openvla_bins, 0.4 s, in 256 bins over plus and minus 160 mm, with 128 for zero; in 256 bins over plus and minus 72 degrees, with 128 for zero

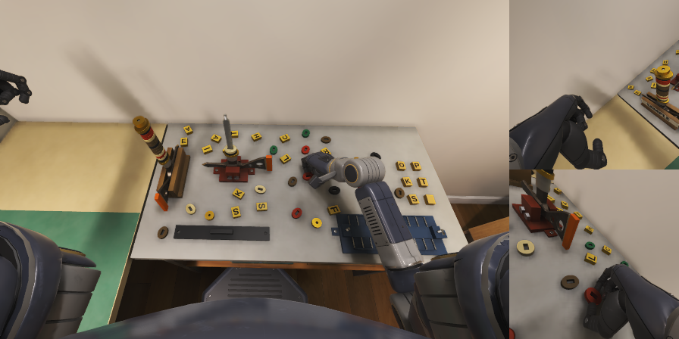R 181 26 727, -7 52 85, -36 -81 47, 11, tips 17 28 106, 18 65 108, 6 44 68, -10 40 61, -21 39 55. L -492 -118 454, 9 51 86, -19 85 -49, 26, tips 16 -19 107, 16 -75 108, 6 -44 74, -10 -40 66, -21 -39 59. Base. Head 1 60. Camera 1414, 0 -50 -87

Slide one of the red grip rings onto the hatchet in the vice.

115 81 97 128 130 131 0 128 127 128 128 129 129 128 128 126 128 128 127 128 129 126 128 128 128 128 128 128 67 128 128 128 128 128 128 128 128 128 128 128 128 128 128 128 128 128 128 128 128
